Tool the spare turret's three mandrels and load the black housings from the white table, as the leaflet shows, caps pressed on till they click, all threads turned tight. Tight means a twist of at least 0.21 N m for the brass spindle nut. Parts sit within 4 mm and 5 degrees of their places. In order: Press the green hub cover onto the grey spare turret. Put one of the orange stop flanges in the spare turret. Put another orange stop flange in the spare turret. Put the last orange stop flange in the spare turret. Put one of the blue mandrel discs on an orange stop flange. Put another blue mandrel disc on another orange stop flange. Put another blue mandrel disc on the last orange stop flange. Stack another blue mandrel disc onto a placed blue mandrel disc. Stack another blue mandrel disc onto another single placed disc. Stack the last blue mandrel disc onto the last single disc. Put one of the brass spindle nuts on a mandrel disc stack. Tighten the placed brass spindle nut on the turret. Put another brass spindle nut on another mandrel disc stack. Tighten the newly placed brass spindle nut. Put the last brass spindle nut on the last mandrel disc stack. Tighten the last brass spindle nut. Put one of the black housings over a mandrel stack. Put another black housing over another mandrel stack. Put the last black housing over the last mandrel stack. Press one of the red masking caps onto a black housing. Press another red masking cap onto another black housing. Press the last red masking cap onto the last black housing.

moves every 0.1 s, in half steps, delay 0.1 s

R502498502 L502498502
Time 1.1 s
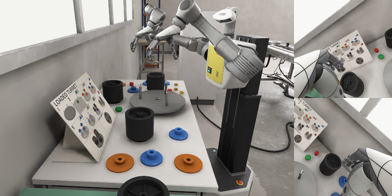C522 R492557599500600500402500480104t509490633i525612635m507613635r489613631e520539684 L519549497500600500598500520104t509510633i525388635m507387635r489387631e593546445

hold
Rr500489501
Rr499455493
Ri501500500r499437468
Rr500448443
Rr500478451
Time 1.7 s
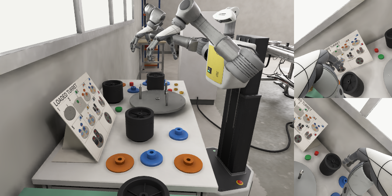C522 R492557599500600500402500480104t509490633i526612635m507613635r488547598e520539684 L518549497500600500598500520104t509510633i525388635m507387635r489387631e593546445

hold
Rr501501493
Rt500502501i500499500r501500498
R496510490500498500500t501506501i500496501m500496500e498498496 L509496484500496500500e520488495
R485528473500494500500t501509501i500493500m500493500e496496490 L520492459500488500500e551474486
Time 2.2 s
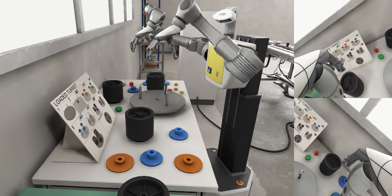C522 R491558598500600500402500479103t509492633i526610635m507612635r489544572e520539684 L519549496500600500598500521104t509510633i525388635m507387635r489387631e595545445

R472546453500490500500t502510500i500491500m500490500 L533486430500482500500e571474481
R465560438500488502500i500490500m500490500 L540484410500476500500e579480482
R457570432498486502500i500496500m500495500 L541482400500474502500e581484486
R457572432498484500500t500499499i500496500m500495500 L543484398500472500500
R457572432498484500500t500502500 L543480400498472500500
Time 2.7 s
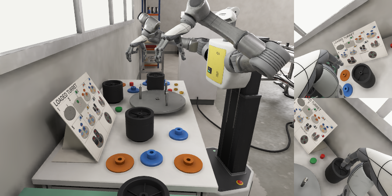C522 R482573582501600501405501468081t511502634i526599636m506600635r489543572e515546674 L528545473500600501591500541104t509510633i525388635m507387635r489387631e617539440

R457570432498486502500t500504500i500499500m500499500 L543480402498472500500
R457572432498486502500t501512500i500496500m500496500r500500498 L545480400498472500500
R457572432498486502500t500501500i500499500m500499500r501500500 L545482400498472500500
R457570432498486502500r500500501 L543486402498474500500
R455572432498484504500r500500501 L543490404498474500500
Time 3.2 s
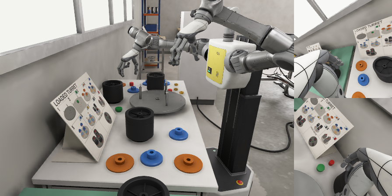C522 R470592564501600501410502456073t511507634i526596636m506596635r490543571e510557659 L539541446500600501578500562104t509510633i525388635m507387635r489387631e635533441

R455572432498484504500i500501500 L534504426498478500500
R457572432498486502500 L520524459498488500500
R459572434498486502500 L509528486
R461574440498486502500 L504516500
R472570457
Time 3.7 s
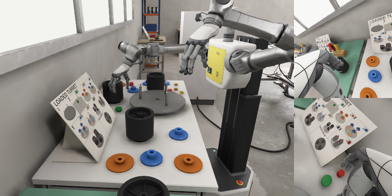C522 R458611546501600501417502444075t511505634i526597636m506596635r489543572e510567642 L543545435500600500572500570104t509510633i525388635m507387635r489387631e644529444

R485560477498496504500
R496536494
R502514500 L504496504
hold
hold
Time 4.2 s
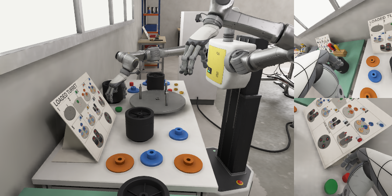C522 R456620543500600500418500443075t511505634i526597636m506596635r489543572e511571638 L543545435500600500572500570104t509510633i525388635m507387635r489387631e645528444

hold
L500498502500498500500
hold
R504496504
hold
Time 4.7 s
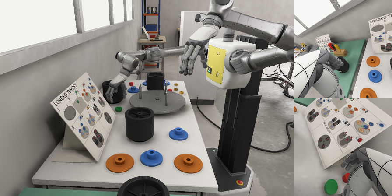C522 R456620543500600500418500443075t511505634i526597636m506596635r489543572e511571638 L543545435500600500571500570104t509510633i525388635m507387635r489387631e644529444

R502496504
hold
hold
R502518504t500501500i500498500m500498500
R502540504t501505500i500495500m500494500e506534496 L504498504
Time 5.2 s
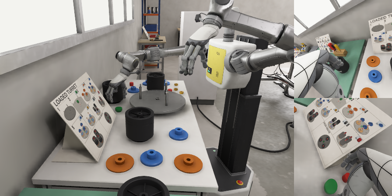C522 R456621543500600500418500443075t511505634i526596636m506596635r489543572e511572639 L543545435500600500571500570104t509510633i525388635m507387635r489387631e644529444

R502560504t501508500i500492500m500491500
R502562504498500500500t502510500i500490500m500490500
R502554504t502511500i500490500m500490500 L502498502
R502538502t502510500i500489500m500489500
R502520502500500500500t502510500i500489500m500489500
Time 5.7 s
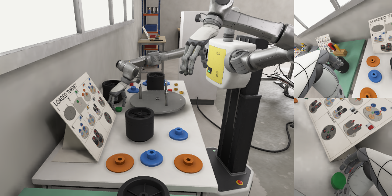C522 R456635543500600500418500443045t513520634i526581636m506581635r489543572e512581638 L543545435500600500571500570104t509510633i525388635m507387635r489387631e644528444

Rt501509500i500489500m500489500
Rt500498500i500498500m501500500
Rt501512497i499494498m500495497r500500498
Rt503528492i498488496m500489495r500500497
Rt504538487i498483495m499483493r500500497
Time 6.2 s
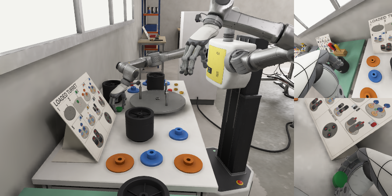C522 R456636544500600500418500443036t514523634i526575635m507575635r489544570e512581638 L543545435500600500571500570104t509510633i525388635m507387635r489387631e644529444

Rt504536488i498482495r500500497
R502498502t504537487i497480494m499481493r500500497
Rt504536487r500500497
R502494502t504537487r500500497
R502472502t504537487r500501497
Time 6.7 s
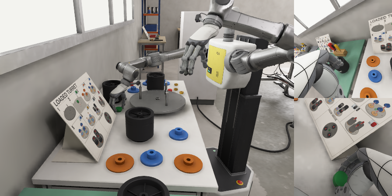C522 R456636543500600500418500443035t514524634i525575635m506575635r489544565e512581638 L543545435500600500571500570104t509510633i525388635m507387635r489387631e644528444

R508444504t504537487r500501497
R528424509500502500500t504537487r500501497
R551422518500506500500t504537487r500501498
R575436524500508500500t504537487
R591454528500510498500t503537487r500502499e496482538
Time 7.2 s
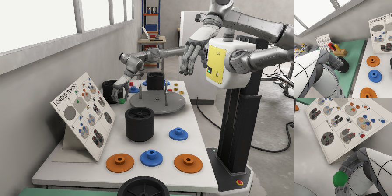C522 R465620546499600499416499446035t514524634i525575635m506575635r489545561e510572645 L543545435500600500571500570104t509510633i525388635m507387635r489387631e644528444

R599464531500510498500t503537487e498488534
R599468531502510498500t503537487e499486528
R599468531502510498500t503537487
R601470531502512498500t503537487
R601468531502512498500t503537487
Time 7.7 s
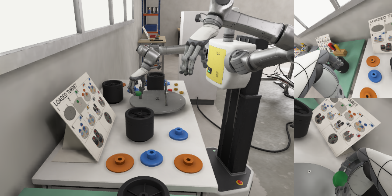C522 R491612554499600499411499454035t514524634i525575635m506575635r489547560e510568654 L543545435500600500571500570104t509510633i525388635m507387635r489387631e644529444

R601468531502510496500t503537487
R596466537502512496500t503537487e498484502
R590470542502512498500t503537487e498486502
R570504539502510498500t503537487e500504502
R547540530502508498500t503537487e502524500
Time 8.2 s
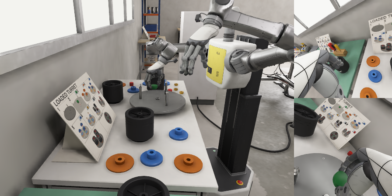C522 R514606563499600499407499463035t514524634i525575635m506575635r489547560e510564655 L543545435500600500571500570104t509510633i525388635m507387635r489387631e644529444

R523554517t503537487e502534502
R510548506t503537487e502532502
R504528502t503537487
Rt503537487
Rt503537487
